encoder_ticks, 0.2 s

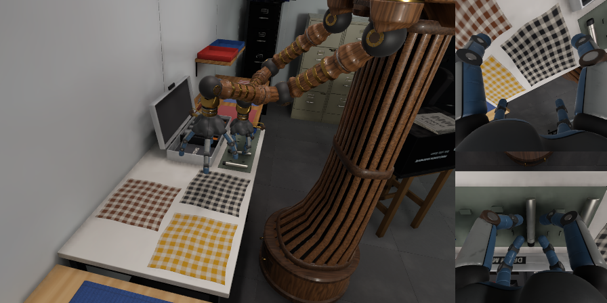R joints 46 49 -112 107 45 -85 37, 498 -76 862, 0 0 -100, 83 56 0, 53, tips 0 -37 179, 37 0 179, 0 36 179, -37 0 179. L joints -50 48 79 104 -50 -107 47, 644 263 1030, 0 0 -100, 0 -100 0, 195, tips 0 110 179, 110 0 179, 0 -110 179, -110 0 179. Torso joints 534. Base. Camera 577 1213 1640, -1 -85 -53, -100 -3 6
2576,2610,771,3270,2557,1078,2469,53,0,-37,179,37,0,179,0,36,179,-37,0,179,1477,2590,2951,3235,1484,827,2577,195,0,110,179,110,0,179,0,-110,179,-110,0,179,534,0,0,2048

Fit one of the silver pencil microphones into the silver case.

2578,2604,762,3255,2549,1092,2463,53,0,-37,179,37,0,179,0,37,179,-36,0,178,1477,2590,2951,3235,1484,827,2577,195,0,110,179,110,0,179,0,-110,179,-110,0,179,534,0,0,2048
